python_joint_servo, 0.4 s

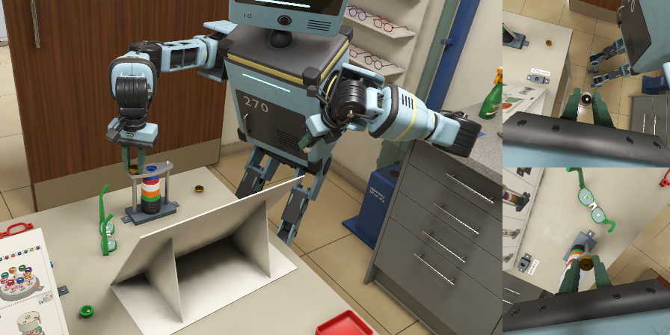R joints 122 10 -86 53 -87 98 -162, 629 -91 169, -1 0 -100, 44 -90 -1, 25. L joints 138 75 -90 128 135 -85 126, 316 237 242, -20 -49 -85, -93 36 1, 23. Torso joints 421. Base. Camera 1400 677 888, -74 -41 -54, -55 83 12
right.servo_j([2.128, 0.173, -1.509, 0.927, -1.515, 1.712, -2.834])
right.gripper.move(0.025)
left.servo_j([2.412, 1.310, -1.575, 2.237, 2.355, -1.487, 2.201])
left.gripper.move(0.023)
torso.move(0.421)
base.move(0.000, 0.000, 0.000)

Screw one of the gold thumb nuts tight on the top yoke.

right.servo_j([2.129, 0.167, -1.515, 0.919, -1.515, 1.713, -2.408])
right.gripper.move(0.012)
left.gripper.move(0.014)
